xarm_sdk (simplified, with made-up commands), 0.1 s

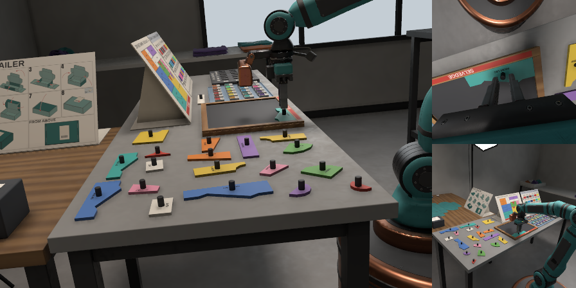R 449 -4 55, 0 0 -100, -18 98 0, 22. Camera 378 1248 331, 21 -93 -30, -98 -19 -9
arm.set_servo_cartesian([448.9, -3.7, 55.3, 180.0, 0.1, -169.9])
arm.set_gripper_position(169)

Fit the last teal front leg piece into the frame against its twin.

arm.set_servo_cartesian([476.4, 22.1, 75.3, 180.0, 0.0, -169.1])
